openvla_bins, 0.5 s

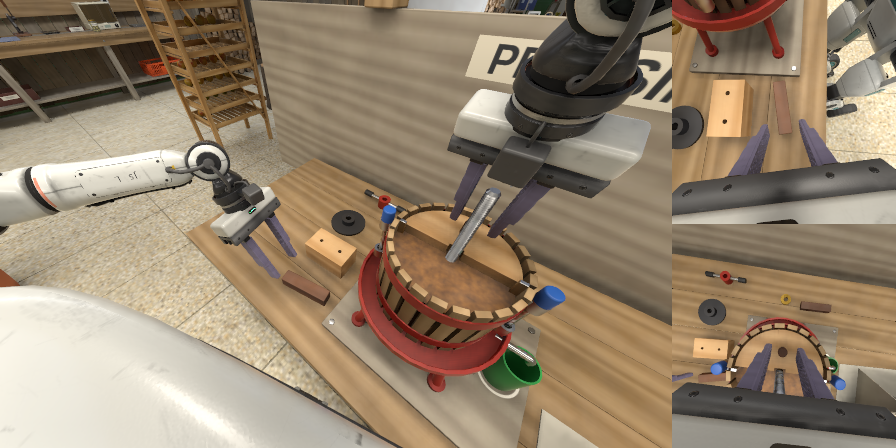R 208 -8 331, 17 51 84, 76 47 -44, 44. L -124 89 521, 36 76 54, -47 64 -60, 54. Base. Camera 530, 0 -68 -73

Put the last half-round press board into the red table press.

203 118 112 133 173 168 88 128 128 128 128 128 128 107 128 128 128
